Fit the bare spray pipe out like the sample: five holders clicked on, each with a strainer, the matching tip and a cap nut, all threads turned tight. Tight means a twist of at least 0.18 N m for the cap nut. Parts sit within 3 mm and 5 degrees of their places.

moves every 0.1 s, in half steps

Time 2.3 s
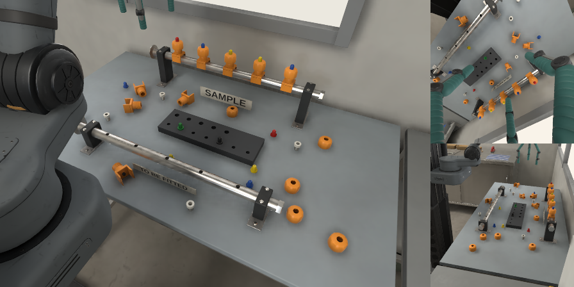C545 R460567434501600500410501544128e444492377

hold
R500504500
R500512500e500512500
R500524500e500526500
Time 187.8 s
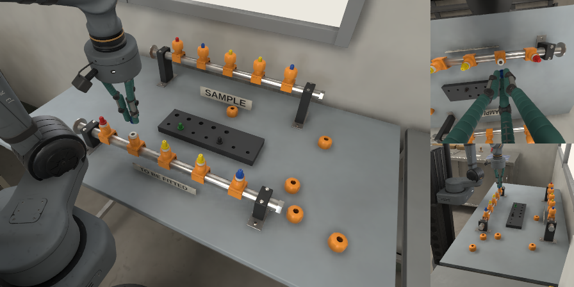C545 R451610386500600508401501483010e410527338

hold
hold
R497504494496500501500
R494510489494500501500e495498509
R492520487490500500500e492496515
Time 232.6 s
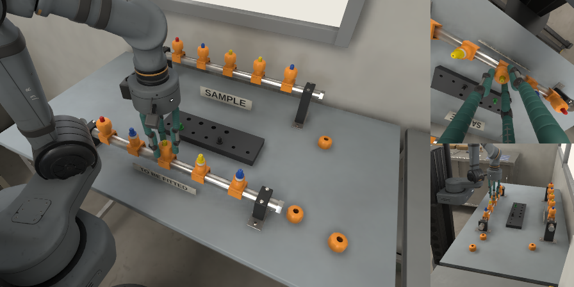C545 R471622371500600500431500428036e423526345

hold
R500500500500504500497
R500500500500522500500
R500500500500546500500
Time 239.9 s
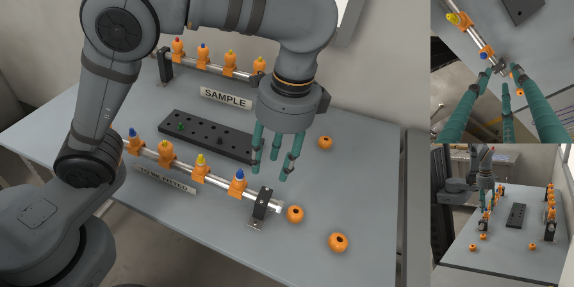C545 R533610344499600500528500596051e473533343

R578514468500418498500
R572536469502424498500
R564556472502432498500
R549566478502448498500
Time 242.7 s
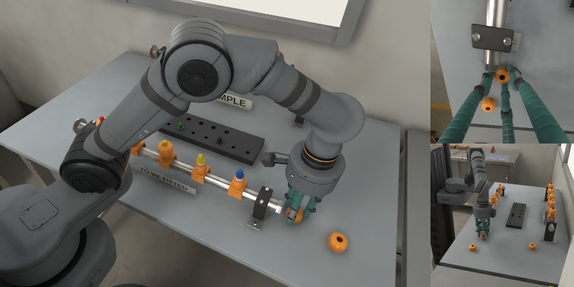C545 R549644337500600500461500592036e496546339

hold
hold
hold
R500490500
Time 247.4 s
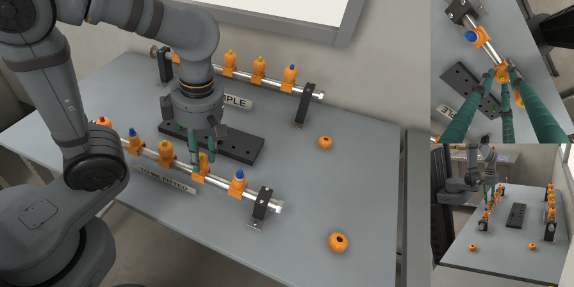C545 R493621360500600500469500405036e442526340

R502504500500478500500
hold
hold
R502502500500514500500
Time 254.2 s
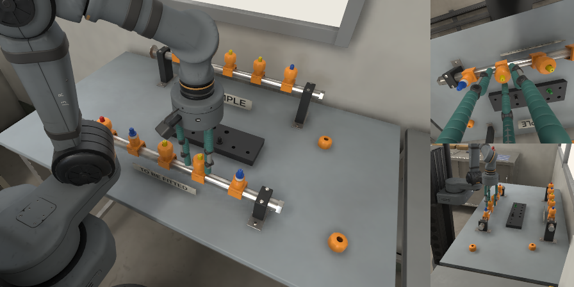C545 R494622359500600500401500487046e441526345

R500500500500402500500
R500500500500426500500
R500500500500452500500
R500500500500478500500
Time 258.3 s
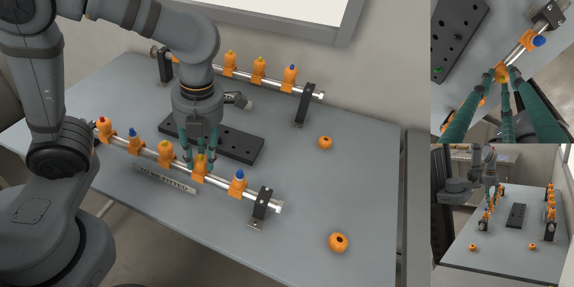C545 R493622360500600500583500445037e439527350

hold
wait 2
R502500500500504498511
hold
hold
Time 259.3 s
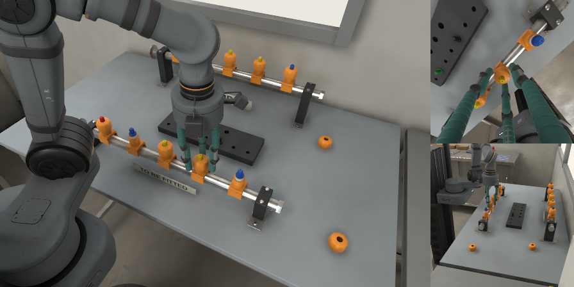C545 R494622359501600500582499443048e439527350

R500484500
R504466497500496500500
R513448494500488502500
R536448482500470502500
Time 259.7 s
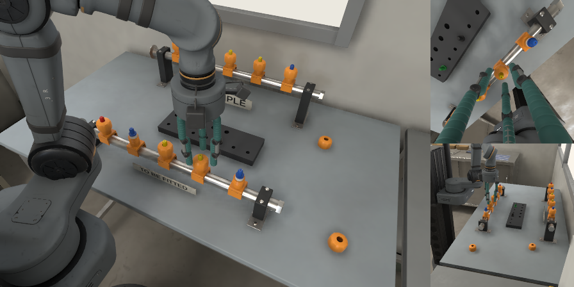C545 R495615359500600500585500447048e438527349

R562466468500446500500
R582484457500428500503
R593494449500420500500
R597500449502416500500
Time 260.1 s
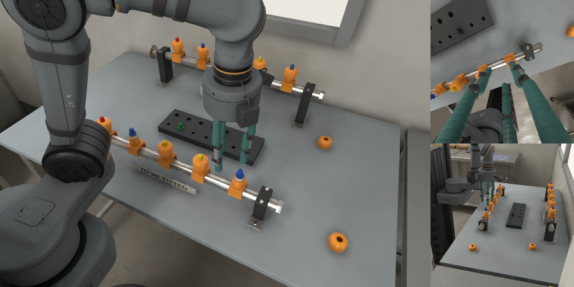C545 R511610350500600500600500494051e453528346

R595502449502416500500
R597502449500416498500
R595500449500416498500
R595500449502414498500
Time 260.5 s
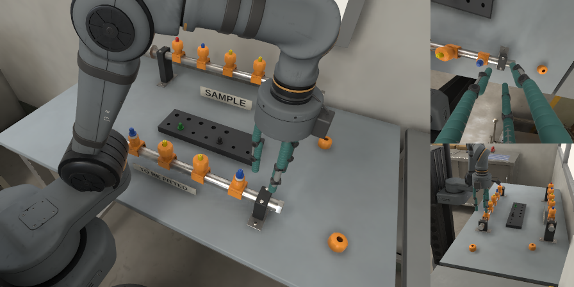C545 R533610339499600500584501555051e474532339

R597500449502414498500
R595504449502416498500
R596508451502416498500
R592522451502420498500
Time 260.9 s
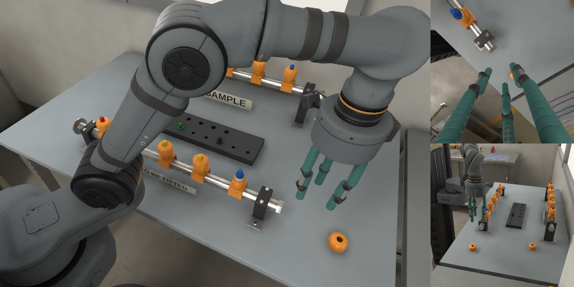C545 R554611327499600500533500594051e496539329

R584544455501426496500
R571560465501438496500
R555568475500454498500
R534566485500470498500
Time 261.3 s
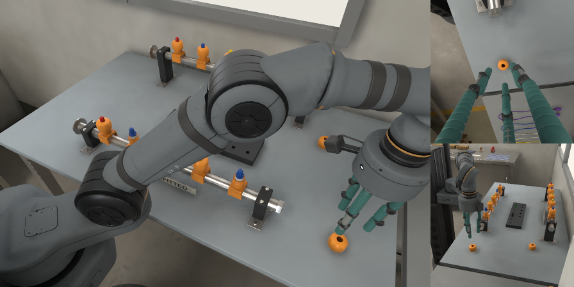C545 R569623318498600500486500599051e512550321

R517556493499486496500
R504538499499496496500
R500520502
R500508500
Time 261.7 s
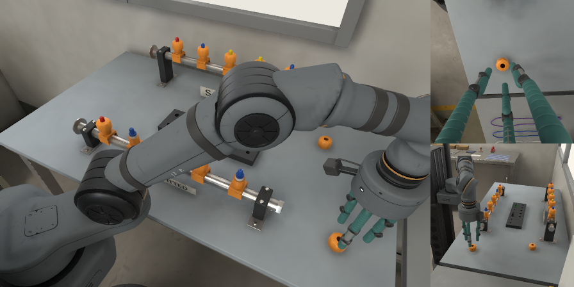C545 R572632317500600500479500598051e513552321

hold
R500500502
hold
hold
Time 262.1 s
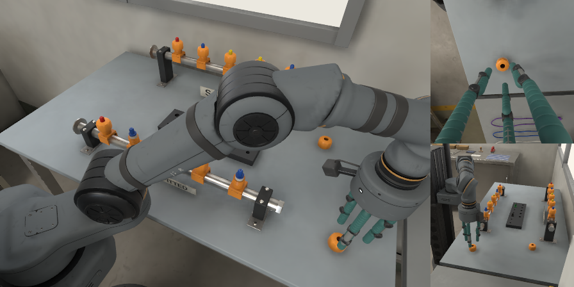C545 R572632318500600500480500598051e513552322

hold
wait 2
R494504503e499504508
R491510505
R489520508
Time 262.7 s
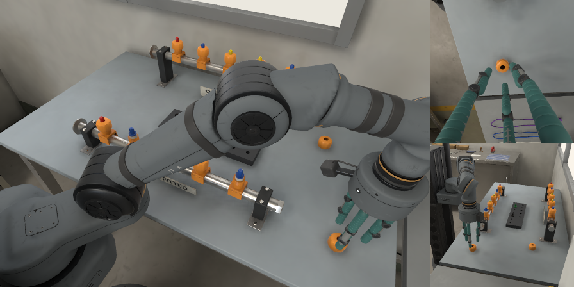C545 R571633318500600500480500598051e512553323

R493530505
R496536503
R498536500
R500530500
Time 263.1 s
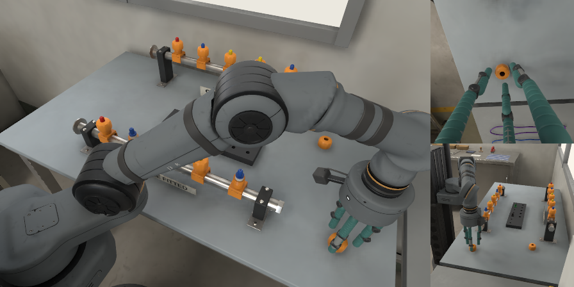C545 R570641319500600500480500598051e512554324

R500524500502500500482
R500514500
R500506500
hold
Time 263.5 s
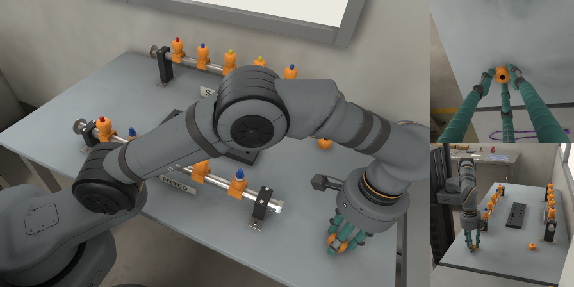C545 R570644319500600501479499598037e513555324

hold
hold
R500490500
R500474500
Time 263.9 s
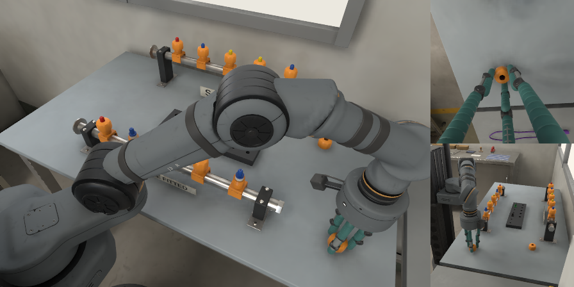C545 R570643319500600501480499598036e512555324

R500448500
R496426503500496500500
R485412508500484502500
R469412519498468502500
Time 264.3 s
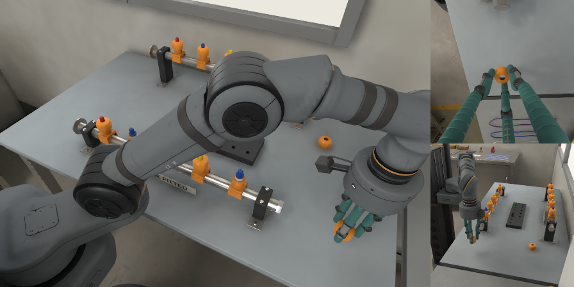C545 R568628320500600501474500597036e509549324

R450418532498450500500
R434424543500434500500
R423436550500422502500
R419450553499416504500
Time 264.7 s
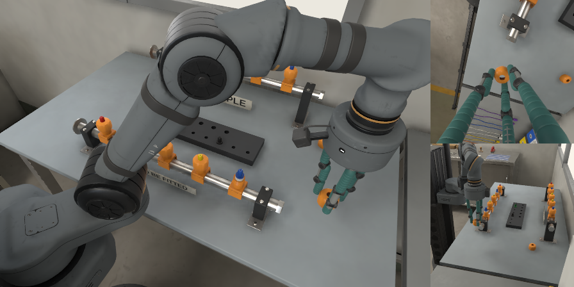C545 R555611328501600500433501574036e495537328

R417474555499414504500
R413492556500412502500
R413498556500410502500
R413500556498410502500
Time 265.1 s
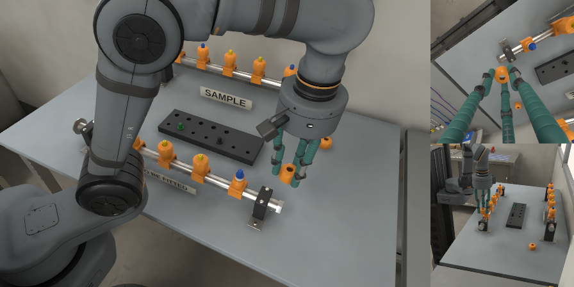C545 R537608341501600500401501516036e478530332

R417502553498414502500
R423500550500420502500
R437500540500436502500
R454500529500452502500
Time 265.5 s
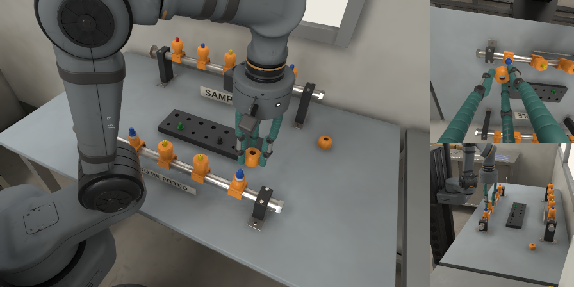C545 R520608351501600499409500458036e464527334

R474500518500472502500
R487500508500486502500
hold
hold
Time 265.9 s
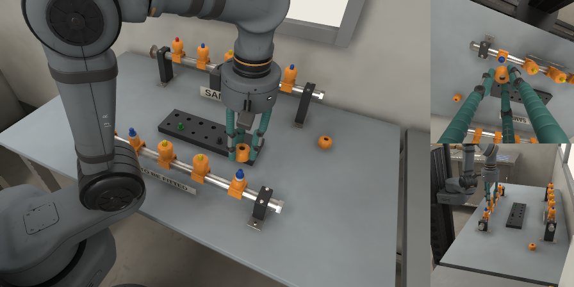C545 R516608354500600500416500445036e462526334

hold
hold
hold
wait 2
R500500498500496500500
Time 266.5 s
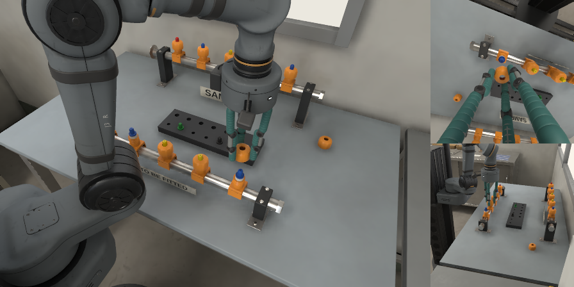C545 R517608354500600500416500445036e462526333

R499500494500490500500
R498500488500484500500
R497502482500476500500
R497506480500472500500e491498493
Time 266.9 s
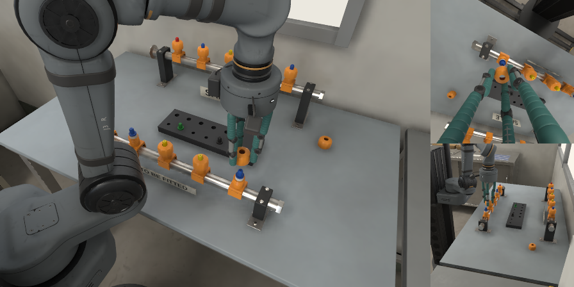C545 R516608351500600500425500433036e461526332

R497512482500474500500
R498524486500480500500
R498534490500488500500
R499534494500494500500
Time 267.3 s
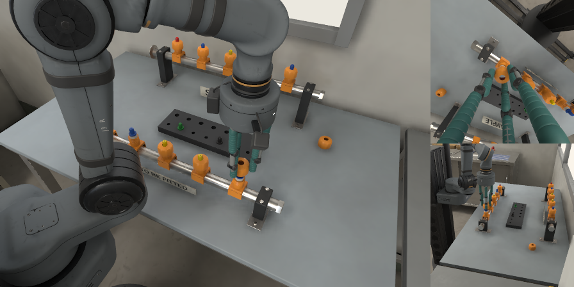C545 R516614348499600500435500424036e461526331

R500530500
R500524500
R500520500500498498500
R500516500500490498500
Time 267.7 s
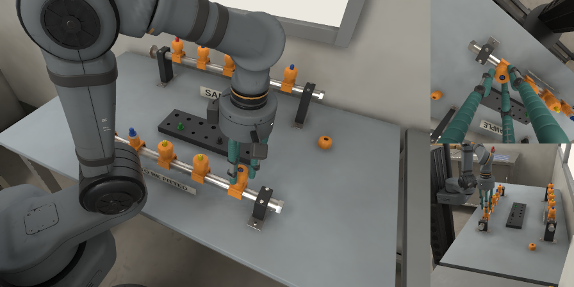C545 R516619348500600500437500423036e462526331

R500516500500480500500
R500512500500474500500
R500508500500470500500
R502506500502466500500
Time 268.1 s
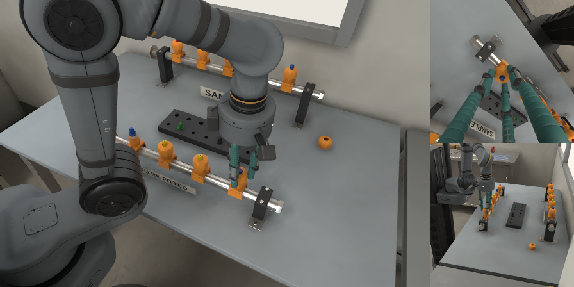C545 R516621348500600500453500411036e463526331

R502506500500466500500
R502504500500474500500
R502504500500480500500
hold
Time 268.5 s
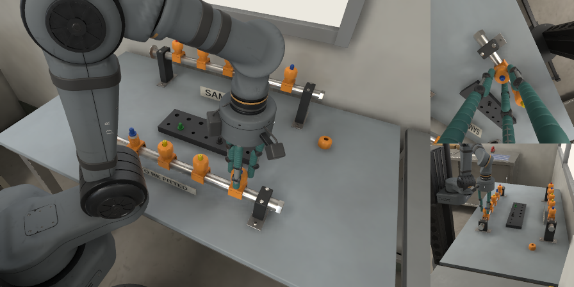C545 R516621348500600500468500405037e464526330

hold
R502504500500514498500
R502504500500540498500
R502504500500570500500
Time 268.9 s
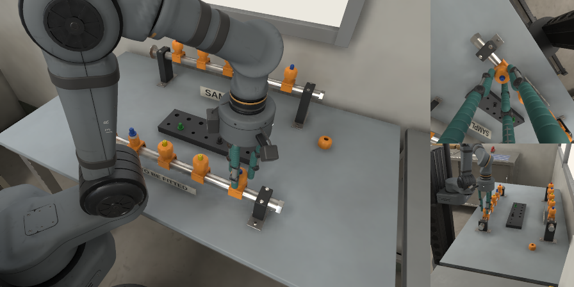C545 R516621348500600500449500414037e464526330

R502504500500592500500
R502504500500600500500
R502504500500602500500
R502504500500604500500
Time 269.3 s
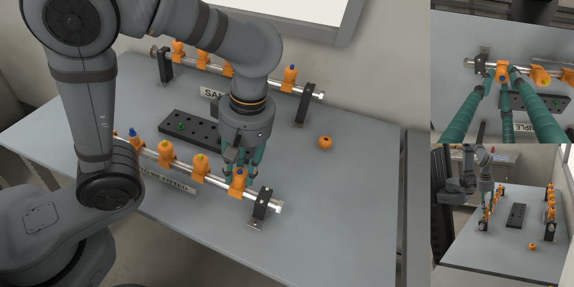C545 R515621348500600500404500472037e462526333

R502504500500604500500
R502504500500602500500
R502504500500602500500
R502504500500604500500
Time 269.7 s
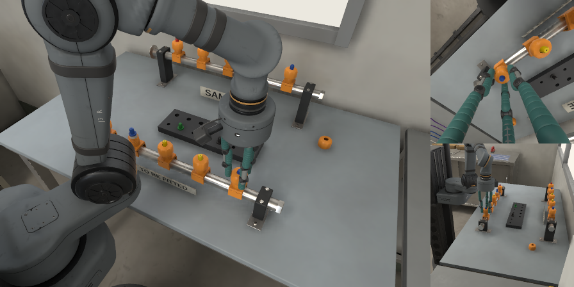C545 R515621348500600500412500547037e462527337

R502504500500604500500
R502504500500602500500
R502502500500604500500
R502502500500604500500
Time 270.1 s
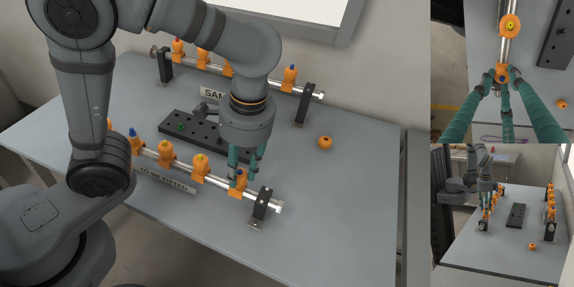C545 R515622348500600500470500595037e461527339

R502502500500602500500
R502502500500602500500
R502502500500602500500
R502502500500602500500
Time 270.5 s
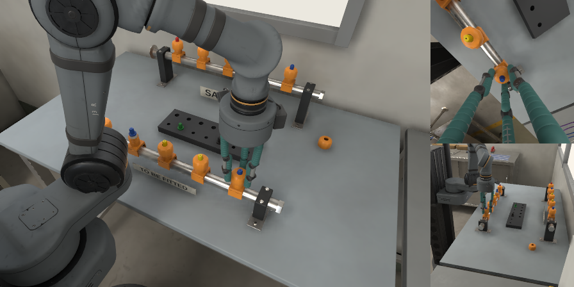C545 R515622348499600500545501589037e461528342

R502502500500604498500
R502502500500604498500
R502502500500602500500
R502502500500602500500
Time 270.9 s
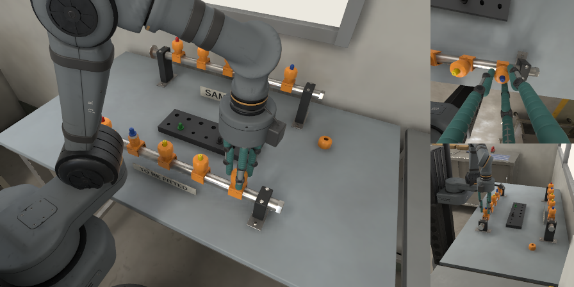C545 R515622348499600500595501532037e461528343

R502502500500602498500
R502502500500604498500
R502502500500604500500
R502502500500602500500
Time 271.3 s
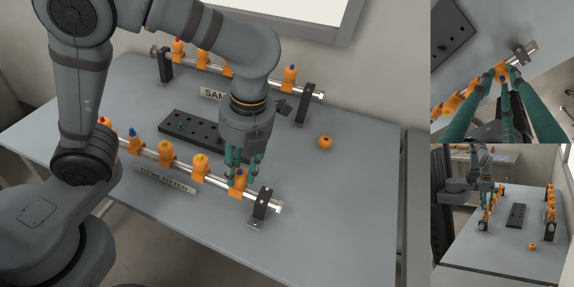C545 R515622348499600500590501456037e460529345

R502502500500602500500
R502502500500602500500
R502502500500598500500
R502502500500574500500
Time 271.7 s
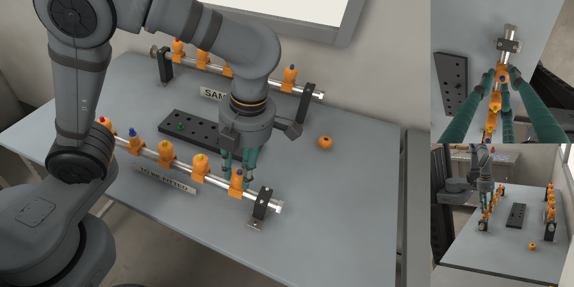C545 R515622348499600500539500408037e460529346

R502502500500548498500
R502502500500524498500
R502500500500508500500
hold
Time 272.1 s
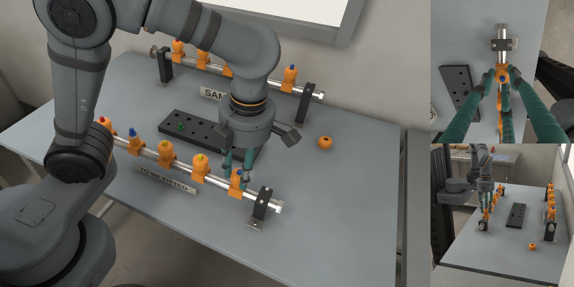C545 R515622348499600500524500403037e460530346

hold
R502500500500502498510
R502500500500500498509
hold
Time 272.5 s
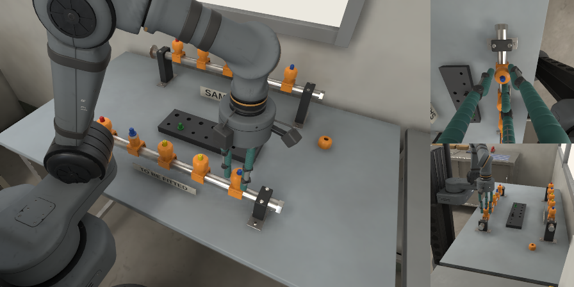C545 R516622348500600500524500403044e459530346

hold
R500500500500498500500
R500500500500480500500
R500502500500456500500
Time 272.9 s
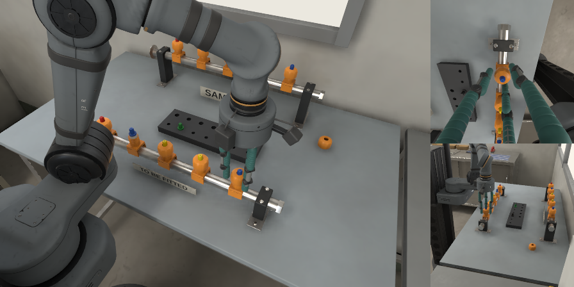C545 R516622348500600500535500406046e460530346

R500502500500428500500
R500500502500406500500
R500500500500398500500
R500500500500398500500
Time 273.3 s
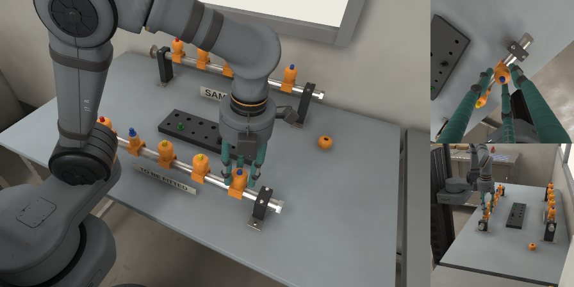C545 R516622348500600500587500451046e460529345

R500500500500396498500
R500500500500396498500
R500500500500398500500
R500498500500396500500
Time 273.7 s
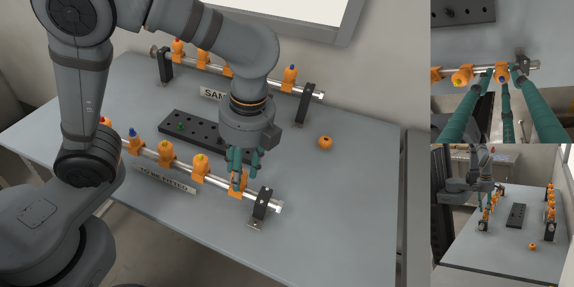C545 R516622348500600500596500528046e460528344

R500500500500396500500
R500500500500398500500
R500500500500396502500
R500500500500396502500
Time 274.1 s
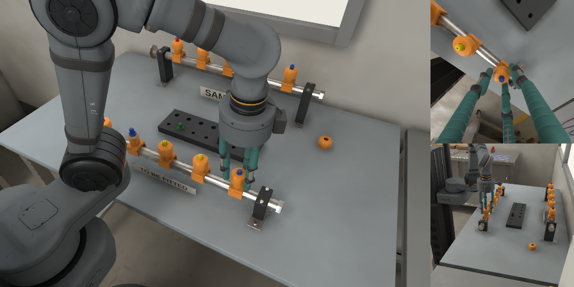C545 R516622348500600499547501588046e461528342

R500500500502396500500
R500500500502398500500
R500500500500398500500
R500500500500398500500
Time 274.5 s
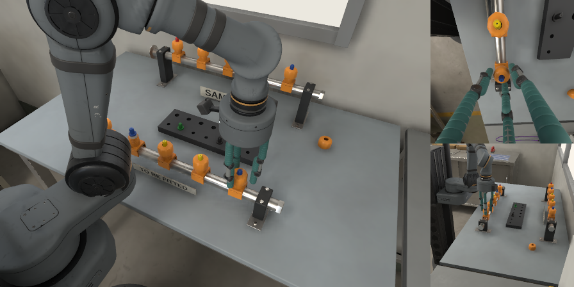C545 R516622348500600500470500595046e461527340

R500500500500396500500e501500496
R500500500500396500500
R498500500500396500500
R500500498500398500500
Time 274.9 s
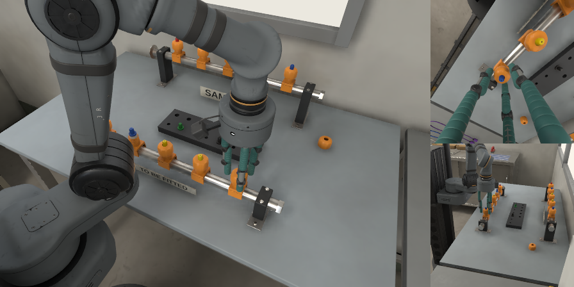C545 R516622348500600500411500545046e461527338

R502500498500398500500
R500502500500396500500
R500502502500396500500
R500500500502402500500
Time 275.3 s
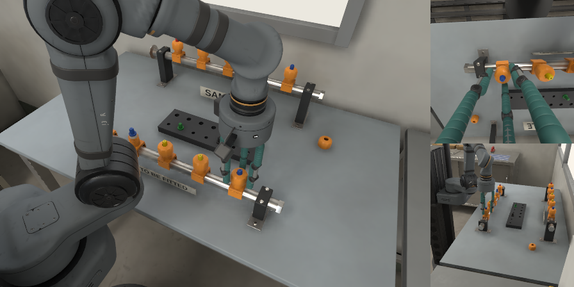C545 R516622348500600500405500469046e463527335

R500498500502426500500
R500500500500452500500
R500500500500476500500
R500500500500494500500
